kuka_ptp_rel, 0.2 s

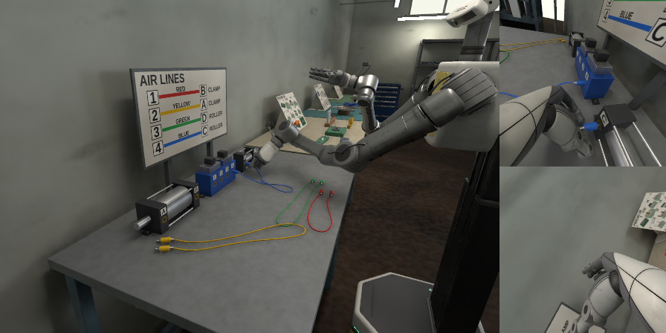R joints 29 31 -28 141 -22 -72 141, 590 -164 456, 74 65 17, 66 -75 3, 104, tips 9 -10 133, 25 112 135, 7 113 135, -11 113 131. L joints 48 1 -33 56 -15 -86 150, 816 96 42, 67 -16 -73, 3 -97 24, 7, tips 17 -34 122, 18 -66 123, 7 -48 68, -11 -46 60. Torso joints 777. Base. Camera 308 1232 490, 39 -86 -35, -91 -42 1

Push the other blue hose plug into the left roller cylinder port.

R: PTP_REL {A1 -0.02, A2 0.01, A3 0.03, A4 -0.09, A5 0.03, A6 0.09, A7 0.03}
L: PTP_REL {A1 -0.65, A2 -0.06, A3 0.00, A4 1.00, A5 -0.41, A6 -0.51, A7 -0.10}
L: GRIP(7.6)
L: SET_middle({middle_x 0.0, middle_y 1.0, middle_z 5.4})
L: SET_ring({ring_x 0.0, ring_y 0.9, ring_z 4.5})
